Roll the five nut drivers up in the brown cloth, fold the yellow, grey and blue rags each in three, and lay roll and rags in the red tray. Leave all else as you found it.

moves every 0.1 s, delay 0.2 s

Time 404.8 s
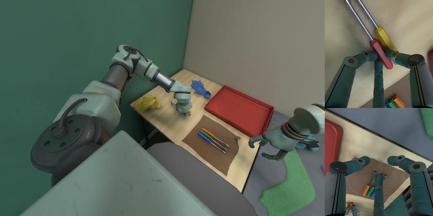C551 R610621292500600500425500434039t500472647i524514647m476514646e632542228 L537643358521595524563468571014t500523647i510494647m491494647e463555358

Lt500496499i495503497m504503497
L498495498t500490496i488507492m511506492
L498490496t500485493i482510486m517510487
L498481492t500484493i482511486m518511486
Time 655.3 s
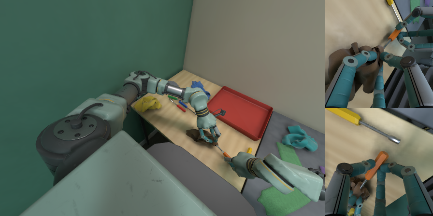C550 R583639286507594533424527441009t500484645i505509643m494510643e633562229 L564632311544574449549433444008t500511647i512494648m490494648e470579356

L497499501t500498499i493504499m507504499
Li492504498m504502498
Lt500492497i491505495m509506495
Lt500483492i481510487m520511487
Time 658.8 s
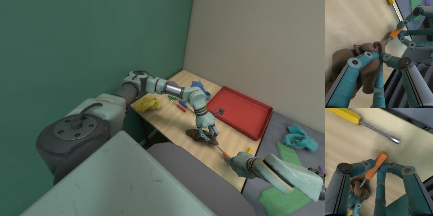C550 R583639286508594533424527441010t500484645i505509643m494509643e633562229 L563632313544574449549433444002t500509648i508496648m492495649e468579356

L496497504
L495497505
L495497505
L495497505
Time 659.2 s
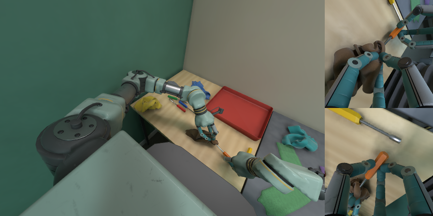C550 R583639287507594534424527441009t500484645i505509643m493509643e633562229 L562632313544574449549433444002t500509648i508496648m492495649e467578356

L495497506
L495497506
L494497506
L495497505
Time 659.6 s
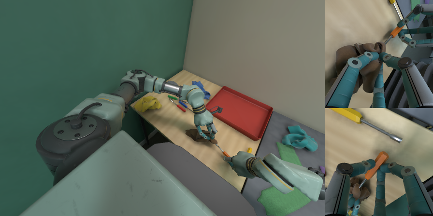C550 R582639287507594534424527441009t500484645i505509643m493509643e633562229 L561631315544574449549433444002t500509648i508496648m493495649e466578356

L495497505
L496498504
L496498504
hold
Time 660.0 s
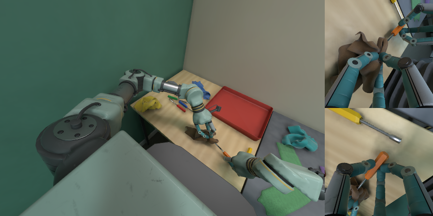C550 R583639287507594534424527441009t500484645i505509643m493509643e633562229 L559631316544574449549433444002t500509648i508496648m493495649e465578356

hold
hold
hold
hold
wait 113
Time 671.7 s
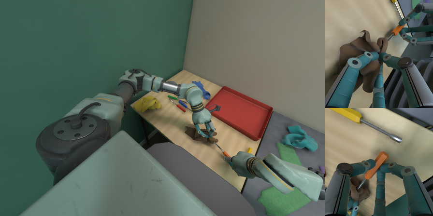C550 R582639287507594534424527441009t500484645i505509643m493509644e633562229 L559631317544574449549433444002t500509648i508496648m493495648e464577356

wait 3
L500498499
L502498497
L504498495
L504499495
L505499494
L505499493
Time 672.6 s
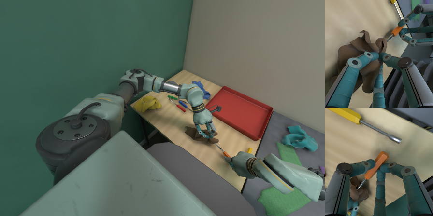C550 R583639287507594534424527441009t500484645i505510643m493509643e633562229 L560631316544574449549433444002t500509648i508496648m493495648e465578356

L505499493
L505499493
L505498493
L505497493
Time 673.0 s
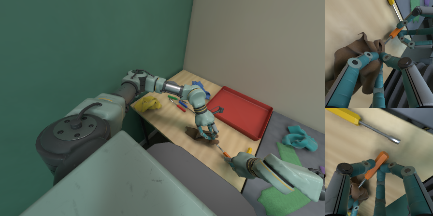C550 R583639286507594533424527441009t500484645i505510643m493509643e633562229 L562631314544574449549433444002t500509648i508496648m493495648e467578356

L504497493
L504497493
L504496493
L504495493
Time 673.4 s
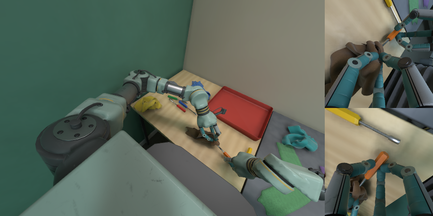C550 R583639286508594533424527441009t500484645i505510643m493509643e633562229 L564630311544574449549433444002t500509648i508496648m493495648e470578356

L504495493
L504496493
L505496493
L505495493
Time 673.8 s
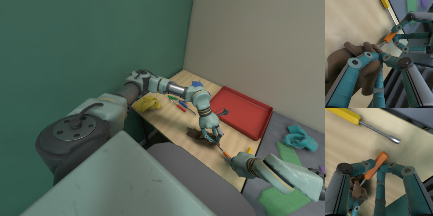C550 R583639286507594533424527441009t500484645i505510643m493509643e633562229 L566629309544574449549433444002t500509648i508496648m493495648e472578356

L504495494
L504495494
L504495493
L504495493
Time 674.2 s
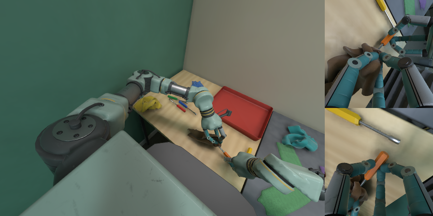C550 R583639286507594534424527441009t500484645i505510643m493509643e633562229 L568628307544575449549433444002t500509648i508496648m493495648e474578356

L504495493
L504495494
L504495493
L504495493
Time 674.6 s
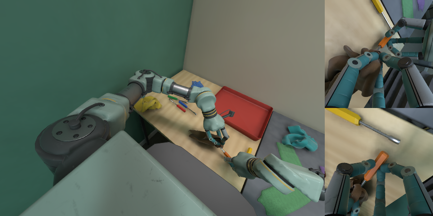C550 R583639286507594534424527441009t500484645i505510643m493509643e633562229 L570627305544575450549433444002t500509648i508496648m493495648e476577355

L504494493
L503494494
L503493495
L503493495
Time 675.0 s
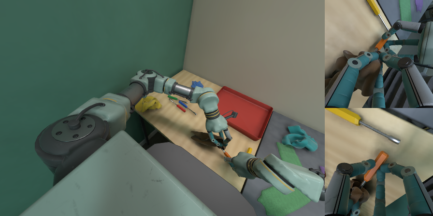C550 R583639286507594534424527441009t500484645i505510643m493509643e633562229 L571625303543575449549433444002t500509648i508496648m493495648e479577355

L503493495
L503494495
L502495496
hold
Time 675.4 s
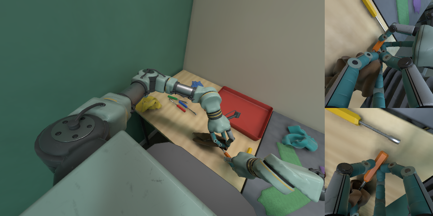C550 R583639286507594534424527441009t500484645i505510643m493509643e633562229 L573624302544575450549433444002t500509648i508495648m493495648e480576355

L499498499
hold
hold
Rt500516492i489486490m512489491
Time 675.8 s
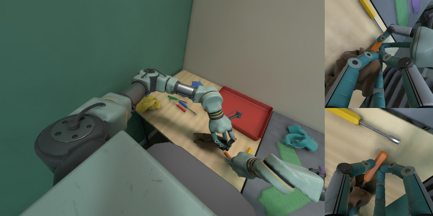C550 R583639286507594534424527441009t500484645i505510643m493509643e633562229 L573623301544575450549433444002t500509648i508496648m493495648e481576355

hold
hold
hold
hold
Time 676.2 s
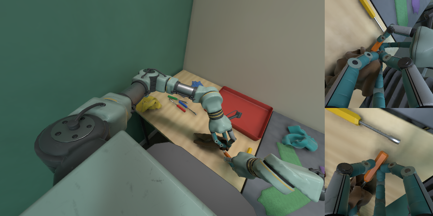C550 R583639286507594534424527441009t500484645i505510643m493509643e633562229 L573623301544574449549433444002t500509648i508496648m493495648e481576355

hold
hold
hold
hold
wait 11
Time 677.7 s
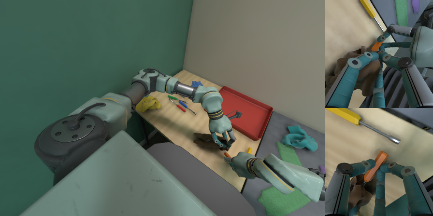C550 R583639286507594534424527441009t500484645i505510643m493509643e633562229 L573623301544574449549433444002t500509648i508496648m493495648e481576355

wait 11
Ri490485490m512490491
hold
hold
Rm512488491
hold
hold
hold
hold
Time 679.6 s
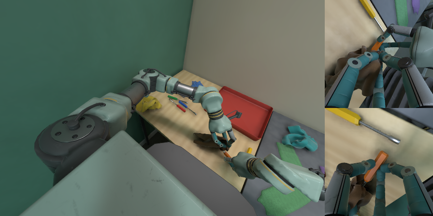C550 R583639286507594534424527441009t500484645i505510643m493509643e633562229 L573623301544574449549433444002t500509648i508496648m493495648e481576355

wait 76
Ri490484490m512488490
hold
hold
hold
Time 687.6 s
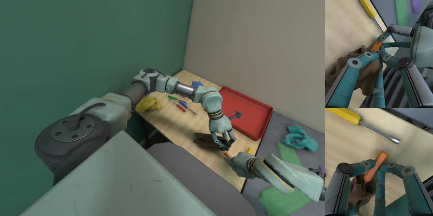C550 R583639286507594534424527441009t500484645i505509643m493509643e633562229 L573623301544574449549433444002t500509648i508496648m493495648e481576355

L500497498
L500496497
L501495497
L501495497
L501495497
L501494497
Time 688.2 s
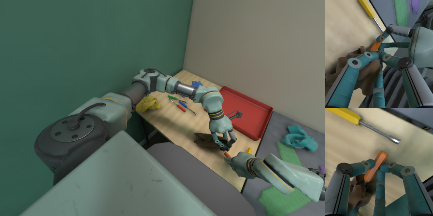C550 R583639286507594534424527441009t500484645i505509643m494509643e633562229 L573622301544575449549433444002t500509648i508496648m493495648e482575355

L501494497
L501494497
L501495497
L501495497
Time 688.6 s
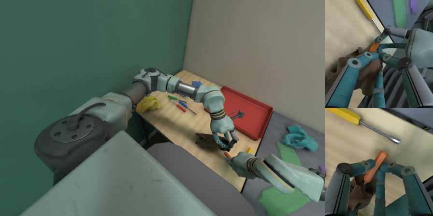C550 R583639286507594534424527441009t500484645i505509643m494509643e633562229 L574621300544575450549433444002t500509648i508495648m493495648e483575355

hold
hold
L499498499
hold
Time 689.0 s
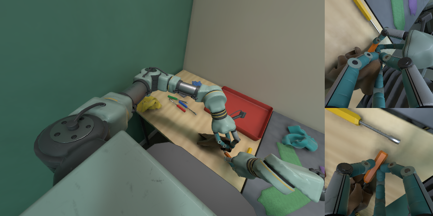C550 R583639286507594534424527441009t500483646i505509643m494509643e633562229 L575620299544575450549433444002t500509648i508496648m493495648e484574355

hold
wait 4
L499496499
L499492499
L499489498
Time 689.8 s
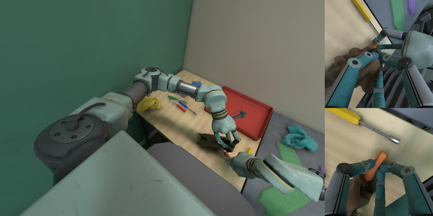C550 R583639286507594533424527441009t500483646i505509643m494509643e633562229 L575619299544574449549433444002t500509648i508496648m493495648e484574355

L500488498
L500488498
L500488498
L499488498
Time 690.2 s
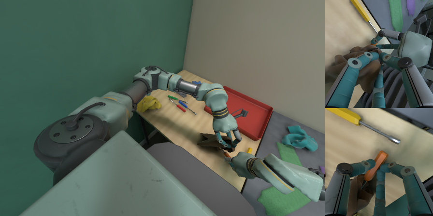C550 R583639286507594533424527441009t500483646i505509643m494509643e633562229 L575617299544575450549433444002t500509648i508496648m493495648e484572355

L499488499500499500500
L498488500
Rm511487491 L498489501500499501500
L497489501500499502500
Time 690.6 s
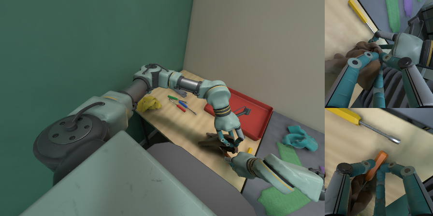C550 R583639286507594533424527441009t500483646i505509643m494509643e633562229 L575613299544574450549433444002t500509648i508496648m493495648e485570355

L497488501
L496486502500498502500
L494484504500497503500
L493481506500496504500
